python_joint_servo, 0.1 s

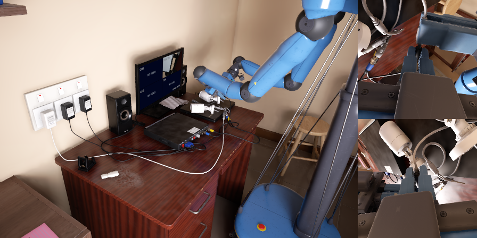R joints 3 8 96 44 -92 18, 527 -88 119, 19 68 -71, -18 -68 -71, 10. L joints -16 26 70 46 -106 4, 484 -64 122, -39 -61 -69, -20 -68 71, 9. Torso joints 677. Base. Camera -55 1230 708, 48 -74 -48, -83 -56 3
right.servo_j([0.059, 0.143, 1.671, 0.765, -1.597, 0.311])
right.gripper.move(0.010)
left.servo_j([-0.284, 0.450, 1.226, 0.807, -1.848, 0.077])
left.gripper.move(0.009)
torso.move(0.677)
base.move(0.000, 0.000, 0.000)

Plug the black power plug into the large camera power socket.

right.servo_j([0.057, 0.141, 1.670, 0.768, -1.604, 0.310])
right.gripper.move(0.000)
left.servo_j([-0.287, 0.453, 1.218, 0.807, -1.832, 0.073])
left.gripper.move(0.000)
